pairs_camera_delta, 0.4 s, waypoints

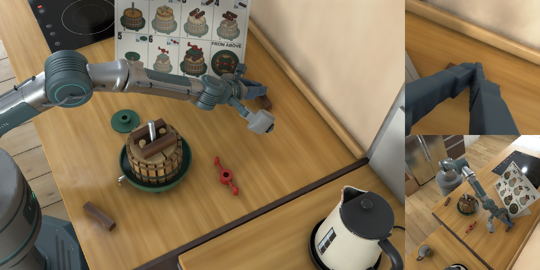R 184 -141 1480, 69 -10 72, 58 67 -46, 0. Base. Camera 1166, 1 -58 -81

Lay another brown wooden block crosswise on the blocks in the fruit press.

position x=-45 y=+29 z=-12 rotation rx=-4.0 ry=-4.7 rz=+3.4 | base forward=+0 left=+0 turn_left=+0.0
